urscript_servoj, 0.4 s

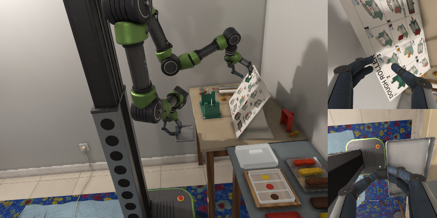R joints -67 -5 83 32 -94 65, 159 87 863, 7 -1 -100, 100 1 7, 20, tips 0 -18 144, 12 20 146, -12 19 146. L joints 3 9 105 -16 -111 -39, 591 254 1097, 58 -12 -81, -65 53 -54, 39, tips 0 28 145, 12 -27 146, -12 -27 146. Torso joints 830. Base. Camera 216 -1020 1659, -7 86 -50, 99 1 -12
servoj([-1.1726, -0.0862, 1.4536, 0.5633, -1.6328, 1.1266]) # right
rq_move(215) # right
set_thumb([0.000, -0.018, 0.144]) # right
set_index([0.012, 0.020, 0.146]) # right
set_middle([-0.012, 0.019, 0.146]) # right
servoj([0.0451, 0.1584, 1.8412, -0.2756, -1.9459, -0.6725]) # left
rq_move(177) # left
set_thumb([0.000, 0.028, 0.145]) # left
set_index([0.012, -0.027, 0.146]) # left
set_middle([-0.012, -0.027, 0.146]) # left
set_torso([0.830])
set_base([0.000, 0.000, 0.0000])

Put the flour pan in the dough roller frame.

servoj([-1.1725, -0.0865, 1.4547, 0.5620, -1.6327, 1.1269]) # right
rq_move(245) # right
set_thumb([0.000, 0.018, 0.123]) # right
set_index([0.012, -0.011, 0.132]) # right
set_middle([-0.012, -0.011, 0.132]) # right
servoj([0.1112, -0.0820, 1.9583, -0.3579, -1.8392, -0.8007]) # left
rq_move(176) # left
set_thumb([0.000, 0.029, 0.145]) # left
set_index([0.012, -0.028, 0.146]) # left
set_middle([-0.012, -0.028, 0.146]) # left
set_base([0.000, 0.000, -0.0001])
